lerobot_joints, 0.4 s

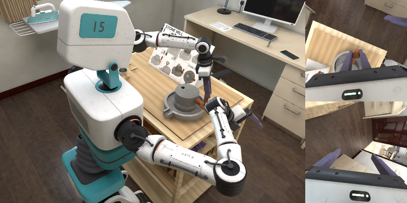R joints 120 71 -113 126 56 -82 -6, 518 -381 1005, 64 -32 -70, 63 -32 71, 128. L joints 117 -10 -106 48 124 -78 -1, 543 -125 1050, 14 -22 -97, -83 -56 0, 26. Torso joints 313. Base. Camera -256 -682 1780, 48 59 -65, 80 -60 4
{"right_j1.pos": 120.0, "right_j2.pos": 70.7, "right_j3.pos": -113.3, "right_j4.pos": 125.8, "right_j5.pos": 55.9, "right_j6.pos": -81.5, "right_j7.pos": -5.9, "right_grip.pos": 100, "left_j1.pos": 117.3, "left_j2.pos": -10.3, "left_j3.pos": -106.5, "left_j4.pos": 47.7, "left_j5.pos": 124.2, "left_j6.pos": -78.2, "left_j7.pos": -0.9, "left_grip.pos": 20, "t1.pos": 313.2, "forward.pos": 0.0, "left.pos": 0.0, "turn_left.pos": 0.0}

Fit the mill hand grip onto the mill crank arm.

{"right_j1.pos": 120.0, "right_j2.pos": 70.7, "right_j3.pos": -113.3, "right_j4.pos": 125.8, "right_j5.pos": 55.9, "right_j6.pos": -81.5, "right_j7.pos": -5.9, "right_grip.pos": 100, "left_j1.pos": 117.0, "left_j2.pos": -10.4, "left_j3.pos": -106.8, "left_j4.pos": 48.1, "left_j5.pos": 123.7, "left_j6.pos": -77.9, "left_j7.pos": -0.6, "left_grip.pos": 0, "t1.pos": 313.1, "forward.pos": 0.3, "left.pos": 0.0, "turn_left.pos": 0.0}
